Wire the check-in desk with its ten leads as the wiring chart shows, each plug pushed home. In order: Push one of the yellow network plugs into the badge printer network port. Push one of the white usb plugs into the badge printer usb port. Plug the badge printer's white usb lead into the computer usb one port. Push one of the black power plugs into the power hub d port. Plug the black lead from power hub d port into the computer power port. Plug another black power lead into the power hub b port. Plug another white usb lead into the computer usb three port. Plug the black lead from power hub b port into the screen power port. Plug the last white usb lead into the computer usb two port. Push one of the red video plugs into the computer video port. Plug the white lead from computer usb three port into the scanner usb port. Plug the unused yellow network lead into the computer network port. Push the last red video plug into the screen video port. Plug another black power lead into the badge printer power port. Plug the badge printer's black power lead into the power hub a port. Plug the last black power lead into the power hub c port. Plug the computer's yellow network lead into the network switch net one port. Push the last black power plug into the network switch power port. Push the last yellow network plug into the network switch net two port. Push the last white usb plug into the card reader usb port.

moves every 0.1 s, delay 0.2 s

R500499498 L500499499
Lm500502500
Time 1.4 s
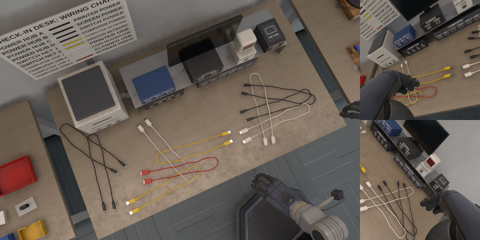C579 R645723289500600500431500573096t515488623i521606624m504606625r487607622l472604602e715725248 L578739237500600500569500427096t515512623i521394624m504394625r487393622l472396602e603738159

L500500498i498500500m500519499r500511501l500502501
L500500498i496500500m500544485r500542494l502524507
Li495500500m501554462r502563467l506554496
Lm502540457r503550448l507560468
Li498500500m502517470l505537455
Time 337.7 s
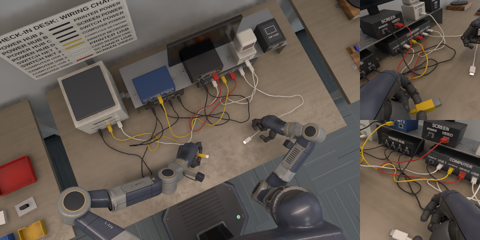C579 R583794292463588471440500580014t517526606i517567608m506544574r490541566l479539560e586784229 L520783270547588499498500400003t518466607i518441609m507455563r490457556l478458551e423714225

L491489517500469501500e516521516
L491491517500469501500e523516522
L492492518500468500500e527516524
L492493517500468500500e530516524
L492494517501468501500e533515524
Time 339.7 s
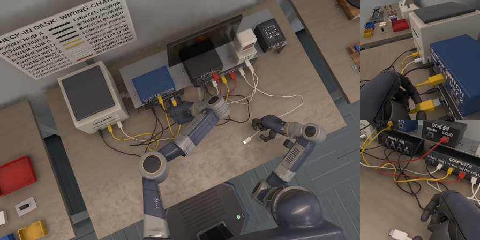C579 R583794292463588471440500580014t517526606i517567608m506544574r490541566l479539560e586784229 L495779319479589541590501544003t518466607i518441609m507455563r490457556l478458551e480727253

hold
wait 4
L500500498
hold
hold
hold
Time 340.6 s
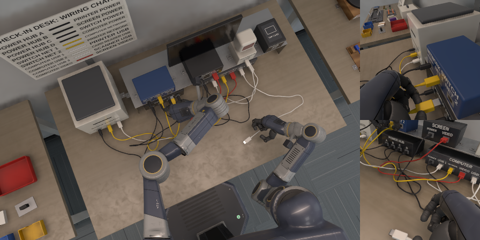C579 R583794292462588471440500580014t517526606i517567608m506544574r490541566l479539560e586784229 L495779320479588542590501544003t518466607i518441609m507455563r490457556l478458551e480727253

L499499503498498500500
L498498506496496500500
L498498507497496500500
L497499506498498501500
L497499505499499501500
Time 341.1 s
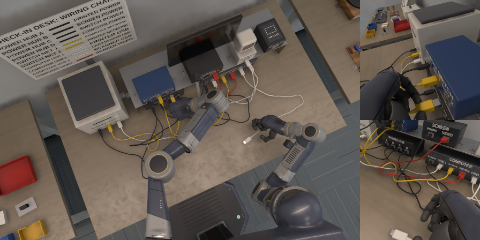C579 R583794292463588471440500580014t517526606i517567608m506544574r490541566l479539560e586784229 L494779322477590537588503548003t518466607i518441609m507455563r490457556l478458551e487725254

L497498504
L497498505
L496499506
L497499504
hold
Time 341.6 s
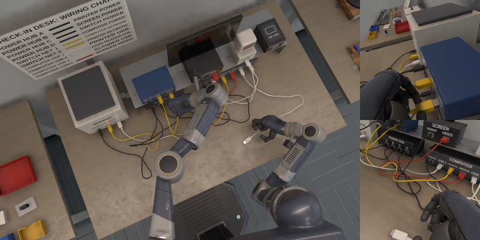C579 R583794292463588472440500580014t517526606i517567608m506544574r490541566l479539560e586784229 L493779326476590536587504549003t518466607i518441609m507455563r490457556l478458551e493724253

hold
L498499502
L497498503
L497498504
L496498505t505473480i507529476
hold
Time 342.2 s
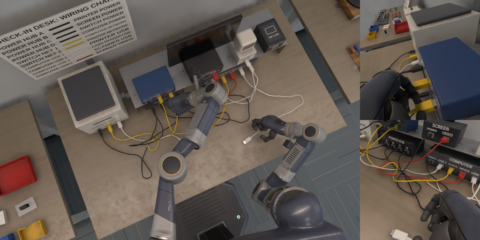C579 R583794292462588472440500580014t517526606i517567608m506544574r490541566l479539560e586784229 L492779326476590536587504549003t517465607i518441610m507455563r490457556l478458551e496724253

L497499504
hold
hold
hold
hold
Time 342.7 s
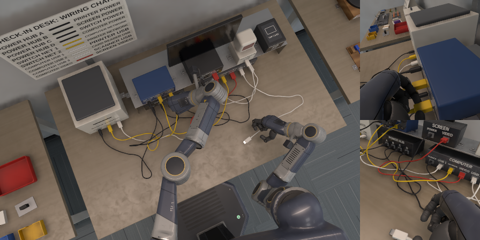C579 R583794292462588472440500580014t517526606i517567608m506544574r490541566l479539560e586784229 L492779327476590536587504549002t516465606i518440610m507455563r490457556l478458551e497723253

Lt506474482
hold
L497499502
L497499503
L497498503
L497499503
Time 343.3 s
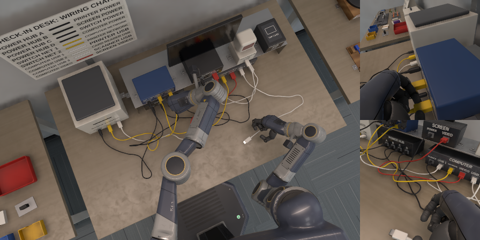C579 R583794292462588472440500580014t517526606i517567608m506544574r490541566l479539560e586784229 L492779328476590536587504549002t516464606i518440610m507455563r490457556l478458551e499723253

hold
hold
R496505498t500499500i500501500
R493511495
R491514493501499500500 Lt508475483i508530475
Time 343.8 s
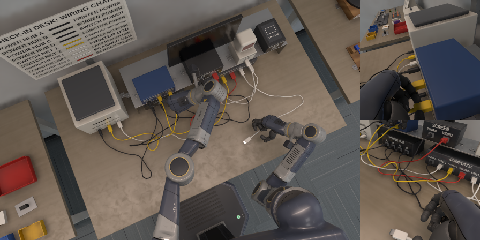C579 R583794292463588472440500580014t517526606i517567608m506544574r490541566l479539560e585784229 L492779328476590536587504549001t515464606i518440610m507455563r490457556l478458551e500723252

R490515493
R490516494500499500500
R491517494
R494518495
R497517497
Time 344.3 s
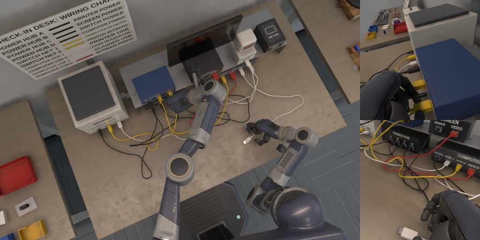C579 R578803289463588471439500579015t517526606i517568608m506544574r490541566l479539560e579785223 L492779328476590536587504549002t515464606i518440610m507455563r490457556l478458551e500723252

R498513499
R499508500
hold
hold
Rt500504500i500496500
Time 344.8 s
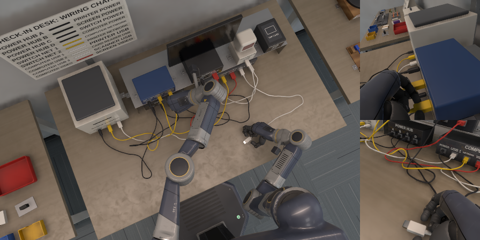C579 R577810288463588471439500579015t517526606i517568608m506544574r490541566l479539560e576784221 L492779328476590536587504549002t515464606i518439610m507455563r490457556l478458551e500723252

Rt500505500i500495500
hold
Ri500495500
Rt500501500i500495500
Rt500502500i500495500
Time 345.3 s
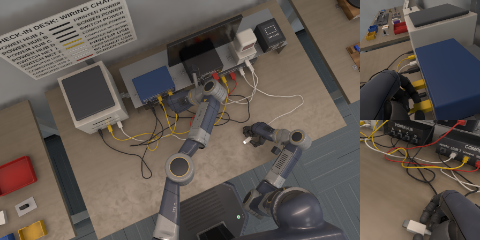C579 R577810288463588471439500579008t517530606i518563608m506544574r490541566l479539560e576784221 L492779328476590536587504549002t515464606i518439610m507455563r490457556l478458551e500723252

Ri500499500
Rt501509496i502491495m500500499r500500499l500500499
Rt502519489i504482487m500500497r500500497l500500497
Rt504525483i506476481m500500497l501500497
Rm500500497r500500497
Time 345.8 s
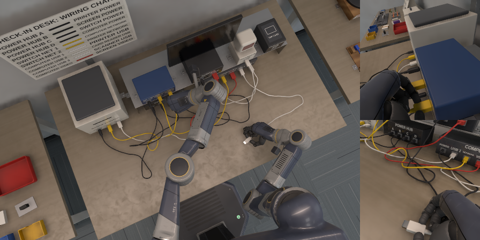C579 R577810288463588471439500579004t517532606i518560608m506544573r490541565l479539559e576784221 L492779328476590536587504549002t515464606i518439610m507455563r490457556l478458551e500723252

Rt504526482i506474480m500500497r500500497l501501498
Rm500500497l500500498
Rm500500497r500500497l500500498
Rm500500497l500500498
R499499499i506473480m500500497r500500497l500501498
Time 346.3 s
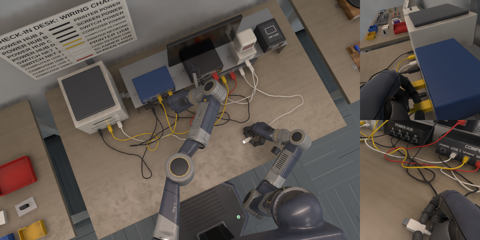C579 R577810288463588471439500579004t519533607i518561608m506544568r491540561l479540555e576784221 L492779328476590536587504549002t515464606i518439610m507455563r490457556l478458551e500723252

R499493499 L499499499
R501484501m500501497r499501498l500501498 L500499496t507480489i506525482
R508471509500506500500 Lt503493497i502510495
R517462517500514500500 L500498495t499500500i500499500
R527469525500521500500t502525481i506473479r500501499l500501499 L503490490t499501499i500497500
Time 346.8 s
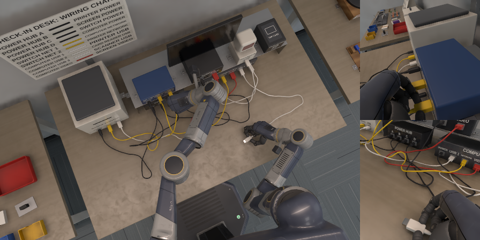C579 R578803290462588473442500581004t519534607i518561608m506545563r490541557l478541552e579785223 L492779328476590536588504548003t516465606i518440610m507455563r490457556l478458551e496724253

R532480530500525500500 L506482481t499503500i499495500
R529487528500524500500 L504482471t499504500i499496500
R524490524501522500500 L501486465500500499500t500506500i499494499m500501505r500502503l500501501e461493501
R522491523501523500500 L495490463t501505500i500497498m500501506r500502506l501502505e461475501
R526490525500527500500 L473496464m500500506r500502506l500502504e454476498
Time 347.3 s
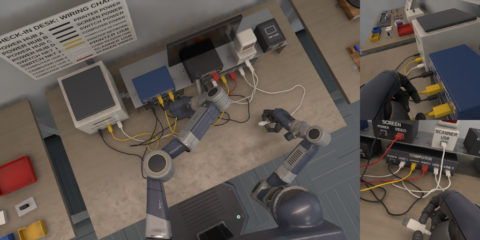C579 R593792306454588491480500598004t519534607i518561608m506545563r490542556l478542551e586784230 L494772317477590537588503548010t515470606i517434610m507456564r490458557l478458551e480722254

R529489529500530500500 L452503467t501501500m500500506r500500503l501502504e443488489
R528488531500531499500 L443506472m500500505r500500502l501501504e441497482
R525489532500532499500 L442507475t501500500r500500502l501500504e445500477
R520488535501532499500 L442507475499502500500m500500502r500500502e447499472
R513489539500532499500 L444507472500506500500r500500502e448497466
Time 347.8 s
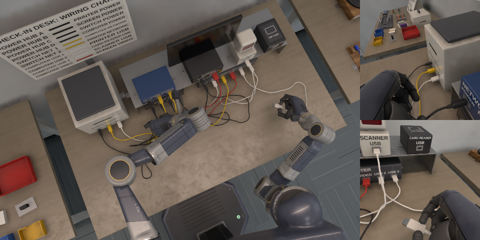C579 R608786323456588517536501593004t519534607i518561608m506545563r490542556l478542551e589783234 L471773300477590537588503548013t517473606i517433608m507456573r490460563l479461558e450716247

R504489543500531499500 L447507468501512500500r500500502e445492456
R496489546500530499500 L450506464501517500500e447489447
R493489548500529499500 L454506459501520500500e450489436
R491489550501526499500 L458506456502521499500e456488426
R488494551501520499500 L460506455502522499500e465486416
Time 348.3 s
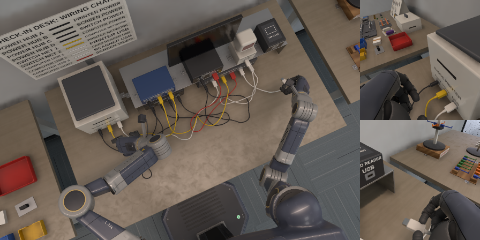C579 R611780349472588538581501558004t519534607i518561608m506545563r490542556l478542551e593779249 L442777283487589543597502524013t517473606i517433608m507456574r490460566l479461559e420711220

R485498548500513499500 L460505455501522499500e477479410
R487500534500507499500 L460505454501520499500e490474407
R492502519 L462506456501517499500e502476413
R497502507 L472504465501512499500e509487435
L482502478500506499500e508494461
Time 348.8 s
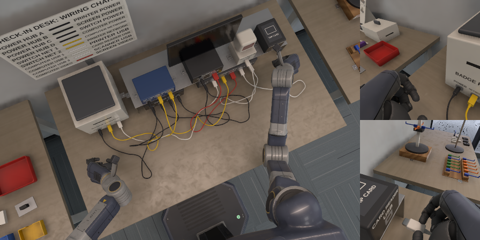C579 R605779371482588543592500539004t519534607i518561608m506545563r490542556l478542551e593770267 L421781259507588546599500485013t517473606i517433608m507456574r490460566l479461559e410700171

L491501490500502499500e504496483
Rt501525482r500501499
R500500500
hold
hold
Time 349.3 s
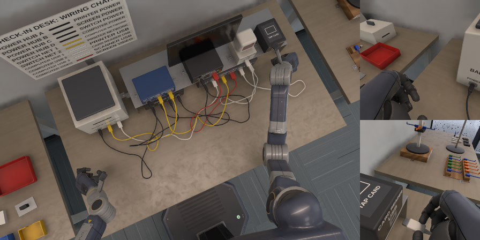C579 R605779371482588543592500539004t519534607i518561608m506545563r490543556l478542551e593770268 L416781253511588546598499479013t517473606i517433608m507456574r490460566l479461559e412698160

hold
L501499499
R501499499
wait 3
R499500503500498499500
R498500506500497498500
R497499507
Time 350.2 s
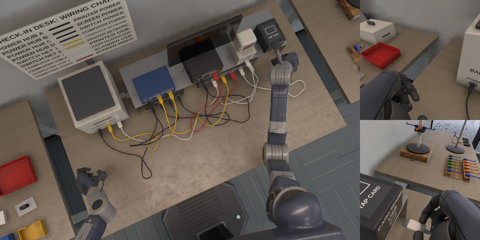C579 R605779371482588543592499539004t518534607i518561609m506545563r490543556l478542551e593769268 L417781253511588546598499479013t517473606i517433608m507456574r490460566l479461559e412698160

R498499507500499499500
R498500506
R498499504
R498498504
R498498503
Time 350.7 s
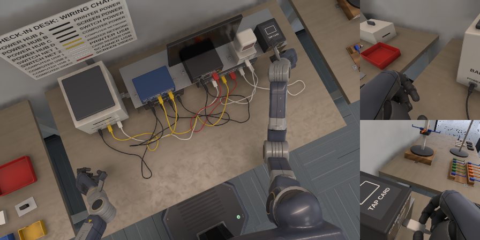C579 R604779376483589542591498542004t518534607i518561609m506545563r490543556l478542551e593767271 L417781253511588546598499479013t517473606i517433608m507456574r490460566l479461559e412698160

R498499502
Ri506472477 L500499500
hold
hold
hold
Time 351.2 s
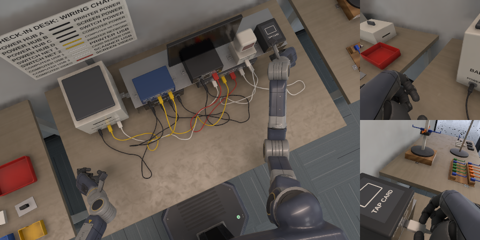C579 R604779376483589542591498541004t517534606i518561609m506545563r490543556l478542551e592767271 L417781253511588546598499479013t517473606i517433608m507456574r490460566l479461559e412698161

hold
hold
R497499501
R496499502
R494499504
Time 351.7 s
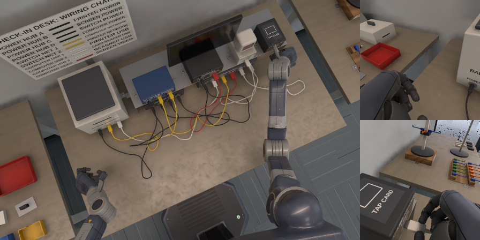C579 R604779377483589542591498541003t517534606i519561609m506545563r490543556l478542551e592767271 L417781253511588546598499479013t517473606i517433608m507456574r490460566l479461559e412698161

R494499505
Rt504523484
R494499503
hold
hold
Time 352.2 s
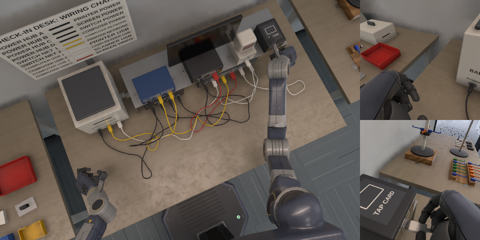C579 R603779377483589542591498541003t515535605i518562609m506545563r490543556l478542551e592766272 L417781253511588546598499479013t517473606i517433608m507456574r490460566l479461559e412698161

R494499501
R493499499
R491500502
R490500506
R491498506
Rt506523486i506471477
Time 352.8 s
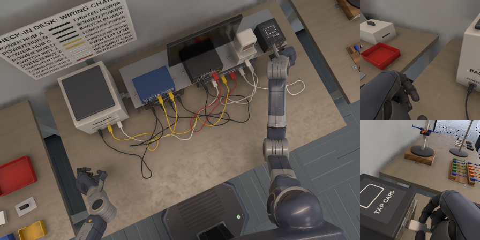C579 R603779377483589542591498540003t515535605i518562609m506545563r490543556l478542551e592766273 L417781253511588546598499479013t517473606i517433608m507456574r490460566l479461559e412698161

hold
hold
hold
hold
hold
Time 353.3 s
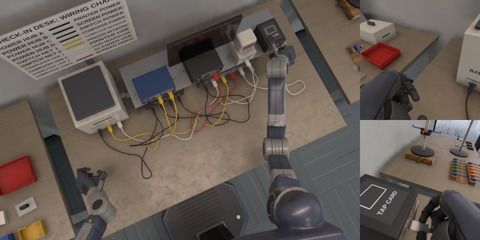C579 R602779378483589542591498541003t514536605i518562609m506545563r490543556l478542551e592766273 L417781253511588546598499479013t517473606i517433608m507456574r490460566l479461559e412698161

R492499503
R491500504
hold
R491499504
R492499503
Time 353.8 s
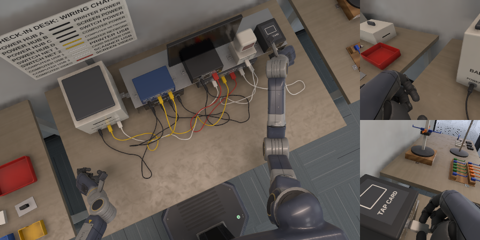C579 R602779378483589543591498541003t515535606i518562609m506545563r490543556l478542551e591766273 L417781253511588546598499479013t517473606i517433608m507456574r490460566l479461559e412698161

hold
hold
R492499504t507523486i507471477 L509499510t500503500i500498500
L519498522
R492499505 L530497535500501500500e491510547
R493499504 L537495544500502500500e494509561
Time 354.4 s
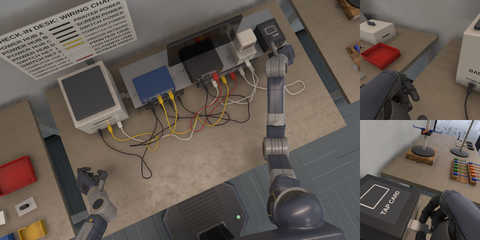C579 R602779379483589542591498541003t515535606i518562609m506545563r490543556l478542551e591765274 L420780256511588546598499479015t517474606i517432608m507456574r490460566l479461559e411700167

R498499500 L541494548500504500500e499510563
R502500496t506518490i506476484 L543494547500505500500e506511563
R502500496t502507497i502491496 L547494539500506501500e510510558
R502498496t499500500i500501500 L553493530500507501500e515509554
R504491491t498499499i499503500e505501498 L558493515500507500500e517507548
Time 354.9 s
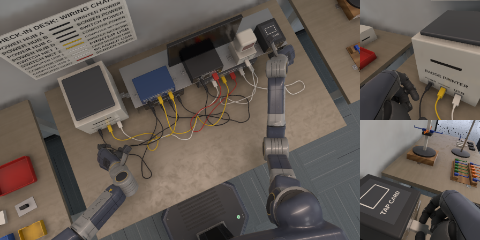C579 R602779378483589543591498542004t516534606i518561609m506545563r490543556l478542551e592766272 L441778280513588545596500473017t517476606i517431608m507456574r490460566l479461559e411706200

R508483483500499500500t498497501i499504500 L561493502500507500500e521507544
R512480469500495500500t499495501i499505500 L563493492501506500500e522509543
R512483457500490500500t501492501i500506499m500499505r500499504l501498502 L563494488501506500500e528511543
R504488453500483501500i500504499m500498507r500499503l500499503 L562494488500506500500e533510543
R493494454500477501500t502496499m500499508r500498506l501498506 L559495488500505500500e537510541
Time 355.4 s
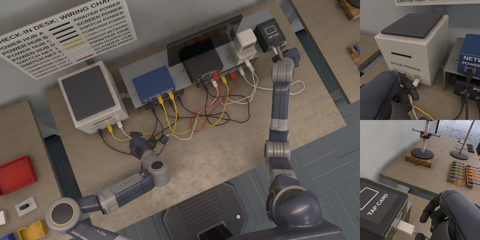C579 R606772368481589542588497547011t514530607i517567609m506545563r490543556l478542551e595771265 L475774284518588543592500461017t517476606i517431608m507456574r490460566l479461559e424710226

R484498457500473501500m500500506r500499504l500499504 L546496490500503500500e533507532
R480500460500471501500m500501504 L529497494500502500500
R478501462499470500500r500500502l500500502 L513499496
R478501463499470500500m500500501r500500502 L503500498
R478502462499471501500m500500501r500500502
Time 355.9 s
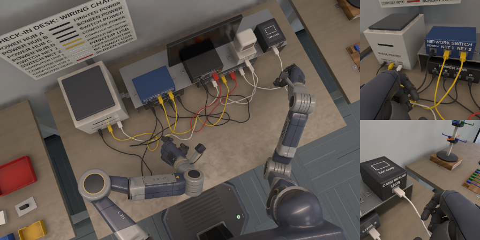C579 R600771344463588528558498581017t516525606i517570608m506544573r490541562l478539557e595779249 L500772280521589542589501454017t517476606i517431608m507456574r490460566l479461559e439714240

R477502461499471501500r500500502l500500501
R476501459499472501500r500500502 L500499499
R476501459499475501500l501500501
R481501467499482501500
R487501478499489501500
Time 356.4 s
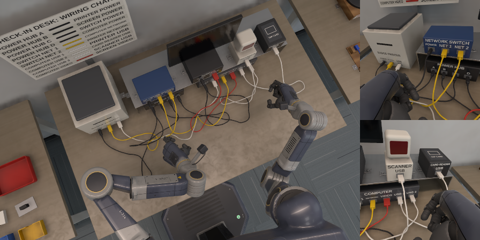C579 R587772322454589505509499600017t516525606i517570608m506544574r490541566l478539559e593782241 L500772280521588542589501455017t517476606i517431608m507456574r490460566l479461559e439714241

R493500488
hold
hold
hold
hold
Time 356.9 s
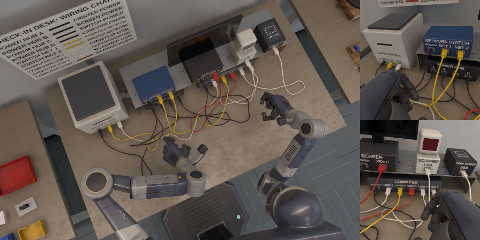C579 R582772314453588498495500600017t516525606i517570608m506544574r490541566l479539559e591782238 L500772280521588542589501455017t517476606i517431608m507456574r490460566l479461559e439714240

hold
R499500499
hold
hold
R499499499
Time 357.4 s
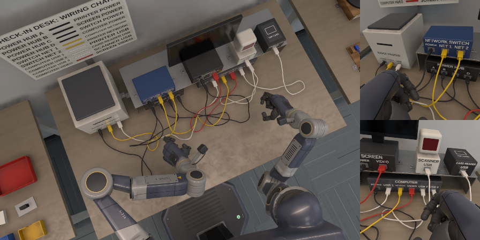C579 R582772314453588497495500600017t516525606i517570608m506544574r490541566l479539559e591782238 L500772280521588542589501455017t517476606i517431608m507456574r490460566l479461559e439714240

hold
hold
hold
hold
hold
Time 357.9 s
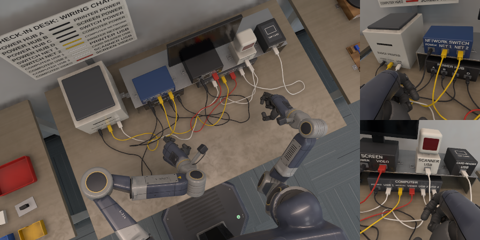C579 R582772314453588497495500600017t516525606i517570608m506544574r490541566l479539559e591782238 L500772280521588542589501455017t517476606i517431608m507456574r490460566l479461559e439714240

done
